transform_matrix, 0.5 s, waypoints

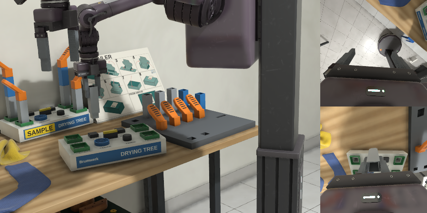R 590 -193 201, -1 0 -100, -64 -76 1, 31. L 335 388 432, 0 0 -100, 0 -100 0, 110. Base. Camera -279 1340 616, 36 -90 -26, -93 -36 -4
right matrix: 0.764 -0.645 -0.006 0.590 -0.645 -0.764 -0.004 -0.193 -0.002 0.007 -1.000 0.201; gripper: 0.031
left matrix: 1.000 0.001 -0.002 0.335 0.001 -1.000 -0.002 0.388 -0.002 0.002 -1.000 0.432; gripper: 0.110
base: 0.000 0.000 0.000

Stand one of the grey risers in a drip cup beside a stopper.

right matrix: 0.702 -0.712 0.000 0.613 -0.712 -0.702 -0.002 -0.066 0.002 0.001 -1.000 0.191; gripper: 0.000
left matrix: 1.000 0.001 -0.001 0.335 0.001 -1.000 -0.003 0.388 -0.001 0.003 -1.000 0.433
